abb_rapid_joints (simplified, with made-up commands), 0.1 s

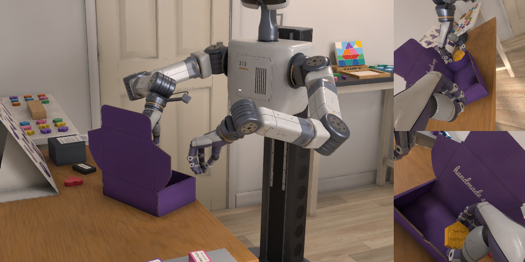R joints 76 23 -72 92 48 -79 52, 627 -25 943, -1 0 -100, 97 22 -1, 52, tips 15 12 124, 21 80 125, 4 79 125, -13 76 122, -28 75 109. L joints 61 36 -40 71 97 -85 -57, 627 201 952, 3 -17 -98, -15 97 -17, 0, tips 15 -45 122, 22 -53 126, 4 -50 125, -13 -51 122, -27 -53 110. Torso joints 649. Base. Camera 1713 1162 1493, -71 -64 -28, -67 74 0
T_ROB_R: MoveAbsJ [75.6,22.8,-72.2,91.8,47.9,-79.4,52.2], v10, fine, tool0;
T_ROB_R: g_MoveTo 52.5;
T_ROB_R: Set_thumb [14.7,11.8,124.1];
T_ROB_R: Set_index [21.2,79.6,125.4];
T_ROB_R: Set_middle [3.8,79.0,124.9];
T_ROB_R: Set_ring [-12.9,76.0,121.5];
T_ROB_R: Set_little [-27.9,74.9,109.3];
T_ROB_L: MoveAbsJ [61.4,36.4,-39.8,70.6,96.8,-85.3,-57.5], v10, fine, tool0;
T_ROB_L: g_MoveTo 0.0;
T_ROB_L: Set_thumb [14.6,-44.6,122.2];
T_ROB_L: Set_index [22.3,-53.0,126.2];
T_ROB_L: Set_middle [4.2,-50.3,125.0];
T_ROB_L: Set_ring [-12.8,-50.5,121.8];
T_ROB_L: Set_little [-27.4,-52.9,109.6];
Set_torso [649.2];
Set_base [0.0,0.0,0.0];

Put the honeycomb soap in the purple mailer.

T_ROB_R: MoveAbsJ [76.1,14.7,-72.8,83.0,47.7,-75.4,47.8], v400, fine, tool0;
T_ROB_R: g_MoveTo 37.5;
T_ROB_R: Set_thumb [15.1,26.7,122.3];
T_ROB_R: Set_index [21.0,70.1,124.4];
T_ROB_R: Set_middle [3.8,74.6,124.1];
T_ROB_R: Set_ring [-12.6,73.7,120.9];
T_ROB_R: Set_little [-27.8,74.7,109.3];
T_ROB_L: MoveAbsJ [61.4,36.4,-39.7,70.7,96.8,-85.2,-57.4], v10, fine, tool0;
T_ROB_L: Set_thumb [14.4,-44.6,121.4];
T_ROB_L: Set_index [21.5,-51.1,124.8];
T_ROB_L: Set_middle [4.3,-50.1,124.9];
